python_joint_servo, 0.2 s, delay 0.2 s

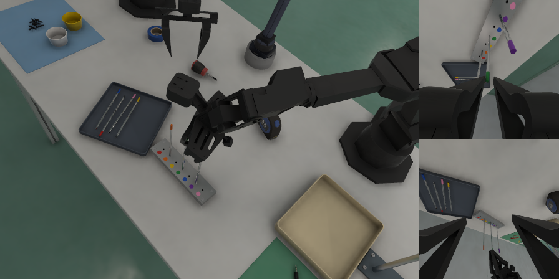R joints 62 3 104 -15 43 27, 311 -78 168, 40 37 -84, -68 74 0, 66. L joints 34 29 65 21 63 -45, 502 94 163, 15 -48 -86, 96 29 1, 13. Camera 785 295 713, -48 -25 -84, -63 77 14
right.servo_j([1.078, 0.045, 1.815, -0.261, 0.755, 0.476])
right.gripper.move(0.066)
left.servo_j([0.595, 0.506, 1.142, 0.361, 1.092, -0.783])
left.gripper.move(0.013)

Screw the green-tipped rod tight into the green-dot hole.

left.servo_j([0.719, 0.449, 1.277, -0.060, 0.906, 0.158])
